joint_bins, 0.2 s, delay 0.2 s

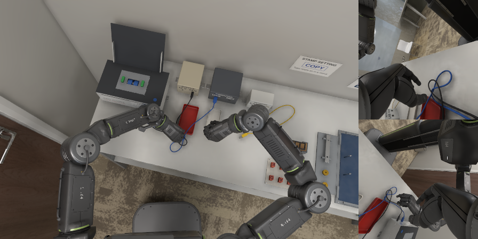R joints 74 66 -62 107 123 -76 -119, 475 -201 248, 53 42 -73, -76 63 -19, 17, tips 12 18 104, 13 60 105, 5 36 63, -9 34 55, -18 33 50. L joints 100 5 -131 72 -8 48 50, 493 -85 83, 19 -32 -93, 79 61 -5, 13, tips 13 -22 104, 13 -58 106, 5 -36 62, -8 -34 55, -18 -33 50. Torso joints 763. Base. Camera 218 -74 1159, 31 -2 -95, -4 -100 1

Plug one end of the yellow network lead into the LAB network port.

128 129 128 127 129 128 126 55 128 128 128 128 128 128 128 128 128 128 128 128 128 128 128 128 127 128 127 128 128 129 41 128 128 128 128 128 128 128 128 128 128 128 128 128 128 128 128 138 103 117
